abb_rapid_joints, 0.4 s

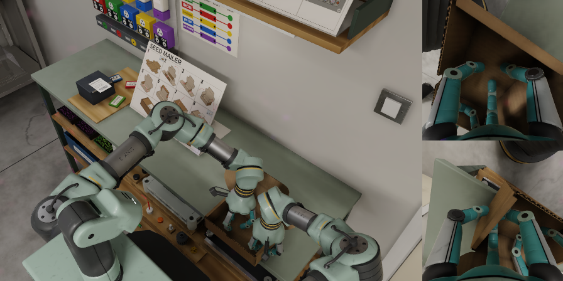R joints 97 20 -117 102 -110 76 147, 469 -78 27, 0 0 -100, -1 100 0, 4, tips 0 -15 145, 5 5 137, -6 5 138. L joints 98 11 -123 85 -89 76 102, 477 48 20, -19 0 -98, 49 86 -9, 34, tips 0 25 146, 22 -12 146, -21 -13 146. Torso joints 332. Base. Camera -66 -347 1106, 51 47 -72, 68 -73 0
T_ROB_R: MoveAbsJ [96.9,20.4,-117.4,101.8,-109.7,75.7,147.4], vmax, fine, tool0;
T_ROB_R: g_MoveTo 3.6;
T_ROB_R: Set_thumb [0.0,-15.4,144.6];
T_ROB_R: Set_index [4.7,4.8,137.3];
T_ROB_R: Set_middle [-5.5,4.8,137.8];
T_ROB_L: MoveAbsJ [97.6,11.4,-122.7,85.1,-88.8,76.0,101.7], vmax, fine, tool0;
T_ROB_L: g_MoveTo 33.5;
T_ROB_L: Set_thumb [0.0,24.6,146.2];
T_ROB_L: Set_index [21.6,-12.1,146.4];
T_ROB_L: Set_middle [-21.0,-13.4,146.3];
Set_torso [332.1];
Set_base [0.0,0.0,0.0];

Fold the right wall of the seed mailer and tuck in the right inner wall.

T_ROB_R: MoveAbsJ [97.0,20.4,-117.3,101.6,-109.5,75.8,147.1], vmax, fine, tool0;
T_ROB_R: g_MoveTo 16.4;
T_ROB_R: Set_thumb [0.0,15.3,125.8];
T_ROB_R: Set_index [-15.4,-8.8,122.3];
T_ROB_R: Set_middle [14.5,-8.2,123.8];
T_ROB_L: MoveAbsJ [96.5,11.2,-122.9,84.1,-88.4,76.0,100.6], vmax, fine, tool0;
T_ROB_L: g_MoveTo 42.1;
T_ROB_L: Set_thumb [0.0,30.5,149.2];
T_ROB_L: Set_index [22.0,-12.2,146.5];
T_ROB_L: Set_middle [-27.1,-16.6,149.3];
Set_base [0.1,0.1,0.0];
